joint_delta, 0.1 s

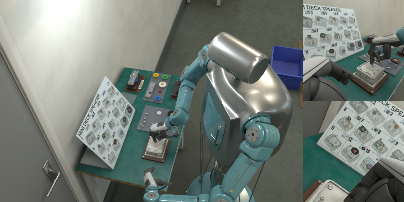R joints 12 34 -59 119 -19 -87 97, 361 -160 881, 18 11 -98, 86 -51 10, 0, tips 21 44 81, 17 48 125, 6 43 75. L joints 37 22 -37 67 94 -82 -28, 398 85 938, -64 -37 -67, -50 86 0, 96, tips 15 12 123, 21 -106 124, 4 -106 125. Torso joints 427. Base. Camera 556 856 2367, -12 -65 -75, -97 25 -6

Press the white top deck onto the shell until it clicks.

R508464471459441460482500t500500500i500500500m500500500 B500500500
